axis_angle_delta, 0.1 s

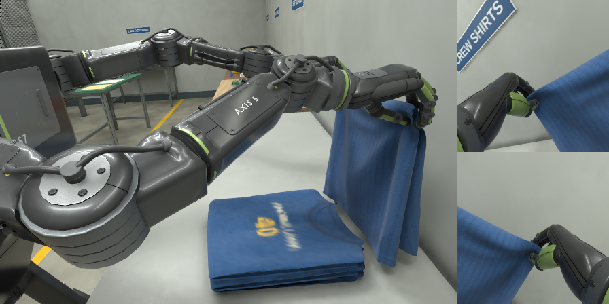R 779 -110 349, 65 7 -75, 76 -6 65, 3, tips 12 43 122, 22 61 126, 3 61 127, -13 52 122, -27 53 109. L 778 123 344, 64 -5 -76, -77 -7 -64, 0, tips 19 -44 122, 20 -62 126, 3 -57 125, -12 -53 121, -27 -54 109. Base. Camera 463 -515 503, 3 91 -41, 99 -7 -8

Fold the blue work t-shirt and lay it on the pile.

right position: -1.4 0.0 -0.3; gripper: 0.0; thumb: 0.7 2.6 -1.3; index: -0.2 -2.1 -0.9; middle: 0.2 -1.4 -0.6; ring: 0.0 -0.1 0.0; little: 0.0 0.0 0.0
left position: -1.5 0.0 -0.3; rotation: 0.00 1.00 0.06 0.1; gripper: 0.0; thumb: 0.1 -2.4 -1.3; index: 0.0 2.2 -0.9; middle: 0.1 0.8 -0.4; ring: 0.0 0.0 0.0; little: 0.0 0.0 0.0
base: 0.0 0.0 0.0
